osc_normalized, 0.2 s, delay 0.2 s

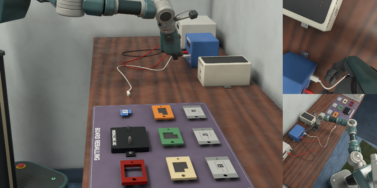R 269 -701 91, 89 26 -38, -32 -24 -92, 16, tips 15 31 124, 24 62 125, 6 63 125, -10 41 66, -21 39 59. Base. Camera -1244 -1471 536, 79 49 -35, 53 -85 0

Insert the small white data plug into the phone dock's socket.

[-0.128, 0.011, 0.065, -0.052, 0.095, -0.118, 0.58, 0.000, 0.000, 0.000, 0.000, 0.000, 0.000, 0.000, 0.000, 0.000, 0.000, 0.000, 0.000, 0.000, 0.000, 0.000, 0.000, 0.000, 0.000]
